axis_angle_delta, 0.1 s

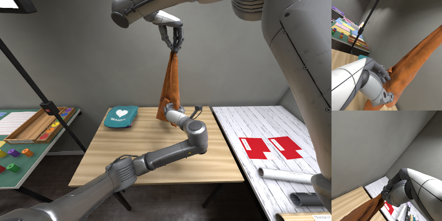R 712 -52 543, 9 -21 -97, 37 -90 23, 0, tips 19 51 132, 26 59 137, 7 54 134, -11 52 131. L 651 -73 268, 92 -23 -31, -24 -97 0, 33, tips 15 -26 134, 25 -75 135, 7 -75 135, -12 -76 131. Base. Camera 141 -3 676, 76 -2 -65, -3 -100 0

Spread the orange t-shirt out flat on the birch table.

right position: 0.0 0.0 0.0; thumb: 0.1 1.6 -0.8; index: -0.4 -1.5 -0.7; middle: 0.0 -0.4 -0.2; ring: 0.0 0.0 0.0
left position: 1.0 0.0 0.0; rotation: 0.17 0.52 -0.83 0.1; thumb: 0.0 0.0 0.0; index: 0.0 0.0 0.0; middle: 0.0 0.0 0.1; ring: 0.0 0.0 0.0
base: 0.0 0.0 0.0
